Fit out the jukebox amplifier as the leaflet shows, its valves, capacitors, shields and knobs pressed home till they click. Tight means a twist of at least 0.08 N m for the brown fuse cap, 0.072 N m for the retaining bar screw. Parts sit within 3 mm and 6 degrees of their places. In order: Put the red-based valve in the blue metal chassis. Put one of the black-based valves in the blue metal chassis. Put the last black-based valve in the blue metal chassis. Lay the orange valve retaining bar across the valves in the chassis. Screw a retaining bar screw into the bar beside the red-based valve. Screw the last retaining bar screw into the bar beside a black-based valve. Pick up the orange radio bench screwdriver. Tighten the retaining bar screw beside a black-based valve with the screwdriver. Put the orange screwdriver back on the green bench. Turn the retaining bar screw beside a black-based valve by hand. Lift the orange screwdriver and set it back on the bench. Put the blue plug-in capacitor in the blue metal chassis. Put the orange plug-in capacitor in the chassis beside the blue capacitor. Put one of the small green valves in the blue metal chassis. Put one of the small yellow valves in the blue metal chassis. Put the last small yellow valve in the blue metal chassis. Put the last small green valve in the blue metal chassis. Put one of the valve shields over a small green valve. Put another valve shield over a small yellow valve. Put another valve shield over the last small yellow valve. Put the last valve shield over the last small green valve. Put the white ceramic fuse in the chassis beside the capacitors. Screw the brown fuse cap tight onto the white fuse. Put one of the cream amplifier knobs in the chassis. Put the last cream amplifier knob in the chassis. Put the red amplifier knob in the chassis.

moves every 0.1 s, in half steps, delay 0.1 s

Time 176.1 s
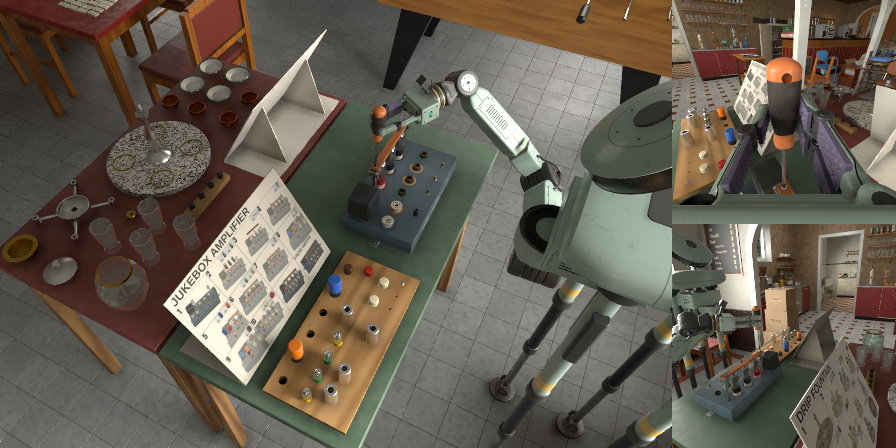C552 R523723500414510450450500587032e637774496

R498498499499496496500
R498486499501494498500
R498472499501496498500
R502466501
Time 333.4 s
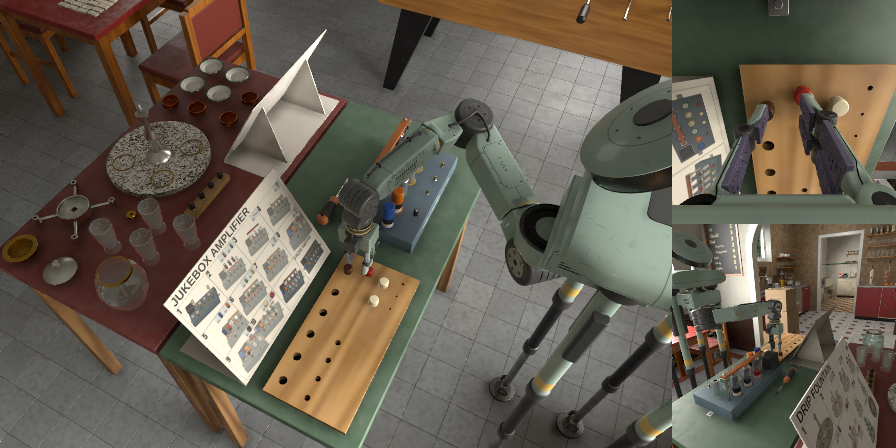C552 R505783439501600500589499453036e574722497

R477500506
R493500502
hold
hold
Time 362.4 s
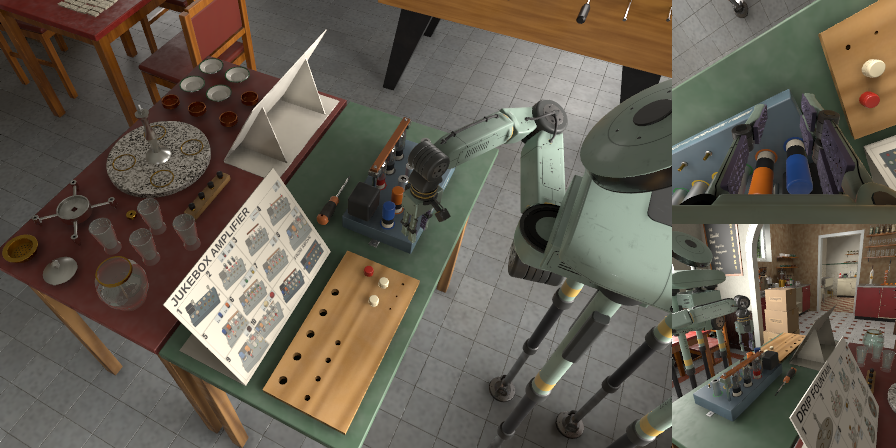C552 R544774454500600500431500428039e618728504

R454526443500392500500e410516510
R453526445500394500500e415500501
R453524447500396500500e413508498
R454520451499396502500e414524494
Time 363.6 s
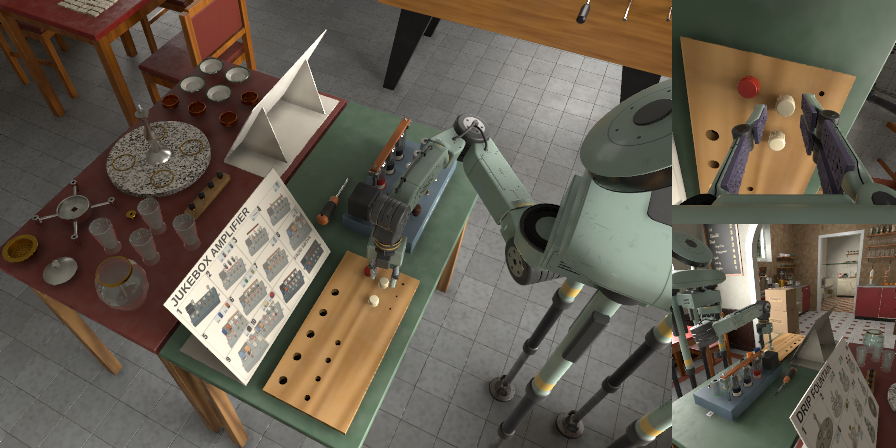C552 R524785430500600500597500477039e578737501

R501500498500498500500
hold
R500500500
R500502500
R502514501
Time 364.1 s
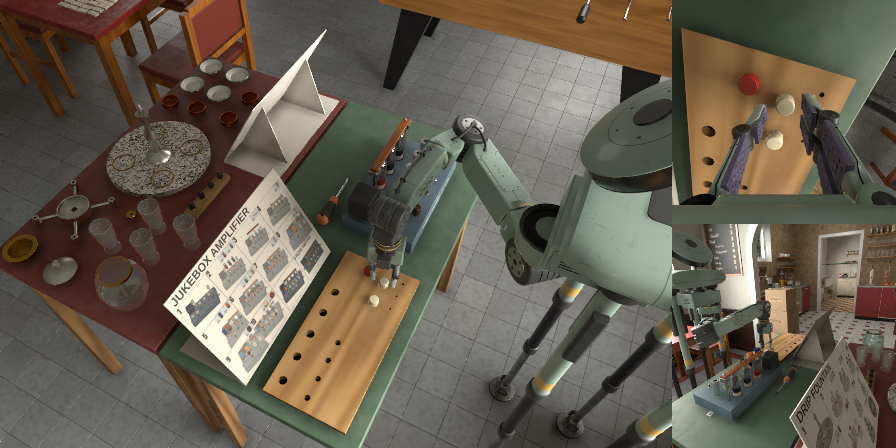C552 R524785429500600500598500478039e578737501

R502526501
R500526500
R500518500500500500473
R500510500
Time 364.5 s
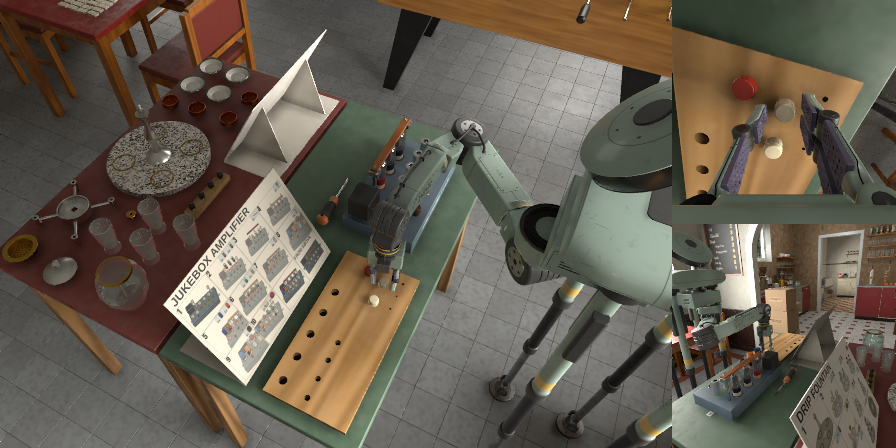C552 R525790429500600500598500478039e578740501

R500504500
R500502500
hold
hold
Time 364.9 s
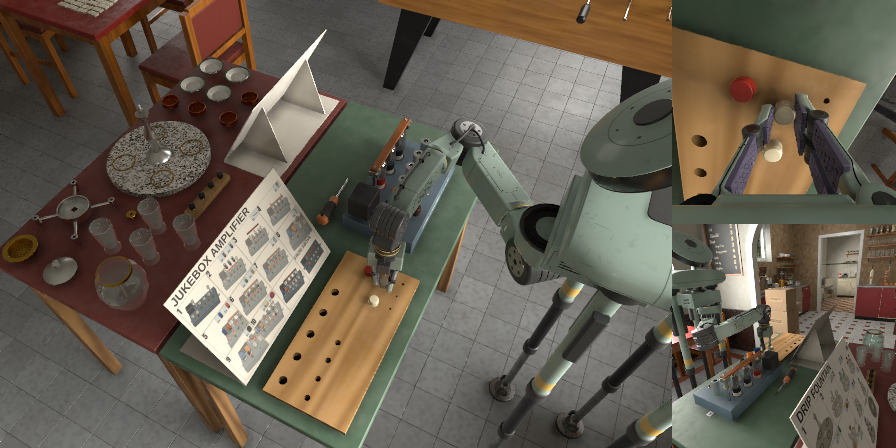C552 R525790429500600500598500478023e578740501

hold
hold
R508482515
R519458537500498500500e546480513
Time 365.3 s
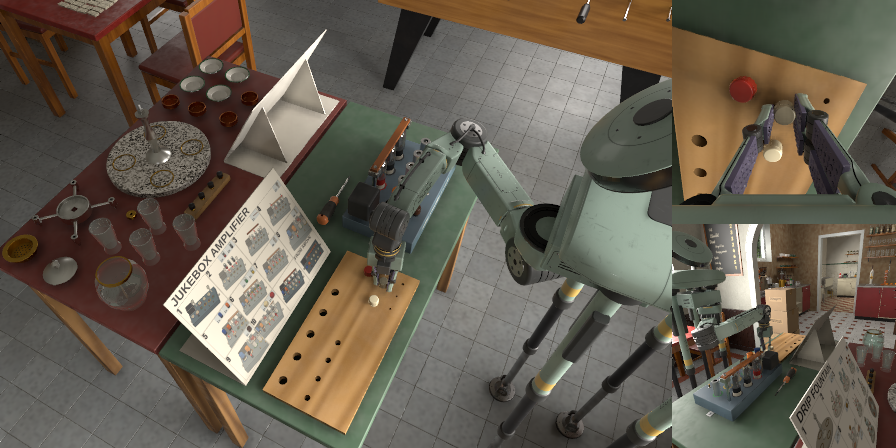C552 R525789430500600500598500478023e579740502

R533426568e591442517
R544406594500498500500e630414512
R554404609500496500500e649422501
R558418616501496498500e646442490
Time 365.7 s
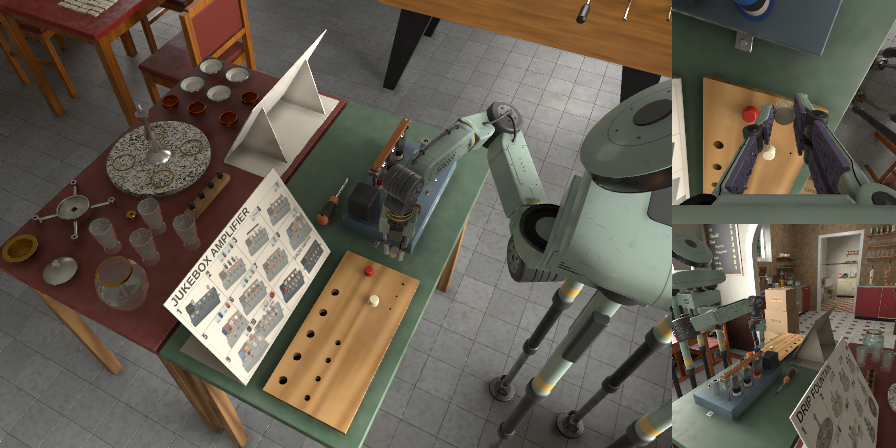C552 R535771449499600500598501480023e605726504

R559448621501496498500e638466481
R559478621501494498500e626484475
R559500623501494498500e615488468
R561516623501496498500e601502468
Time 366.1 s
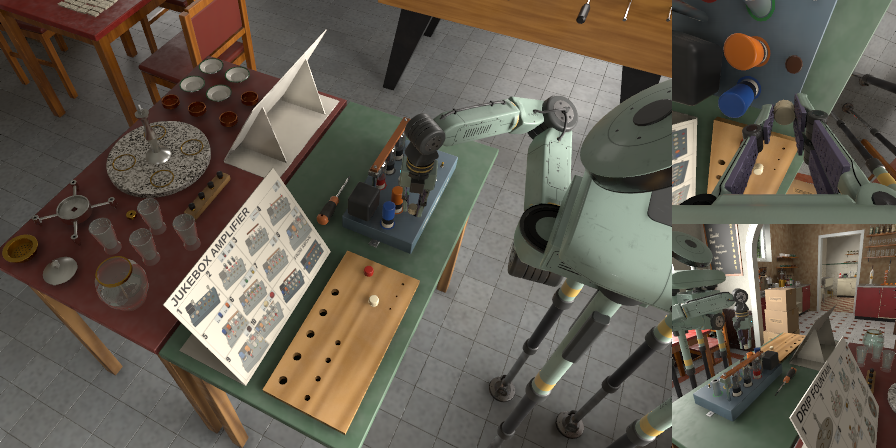C552 R548764476500600499599500484023e634721498

R554540611502496501500e577530478
R547558599e560548486
R534554572502498499500e538540492
R521536543
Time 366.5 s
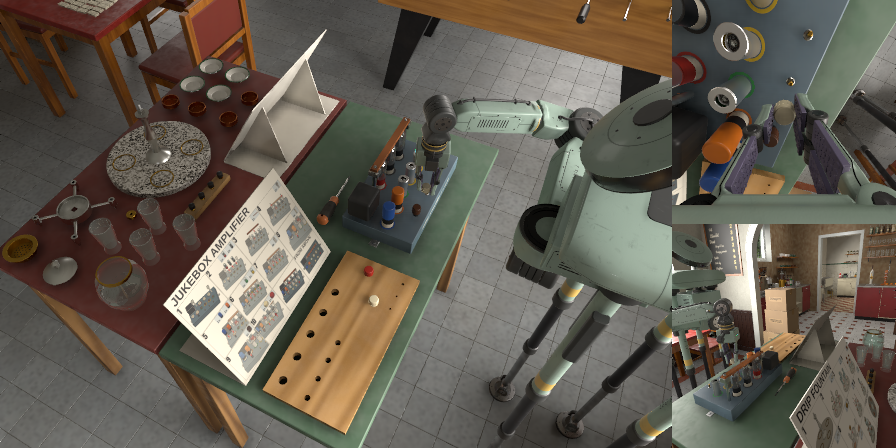C552 R558774496499600499599501486023e647729495

R511518520
hold
hold
hold
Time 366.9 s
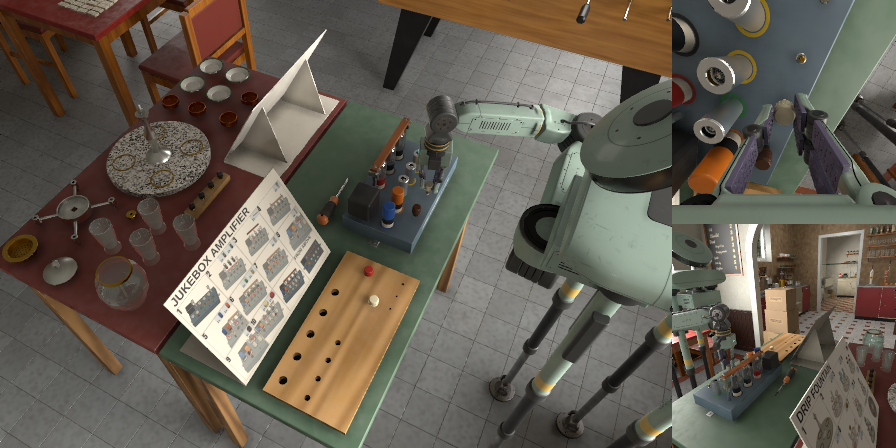C552 R559776498500600500599500487023e648730494

R498502499
R498508499
R498510499
R498510499500510500500
R500508500500526500500
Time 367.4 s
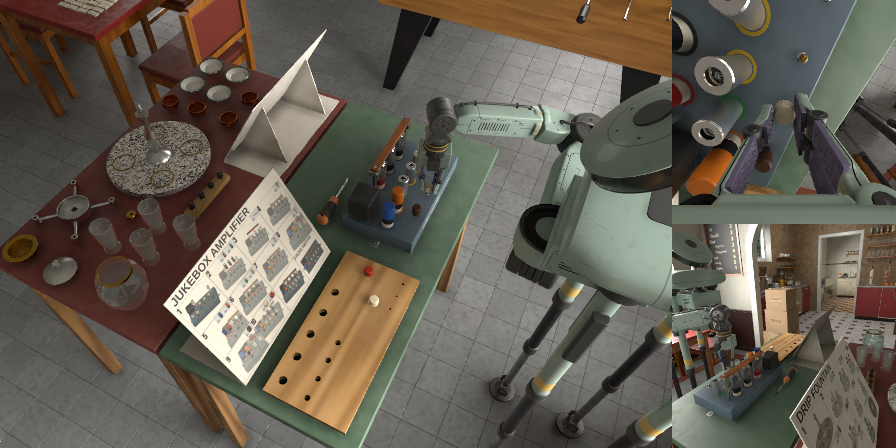C552 R559777498500600500599500486023e648731495

R500506500500534500500
R498502501500536500500e503486497
R498500499500538500500
R499500498499536502500
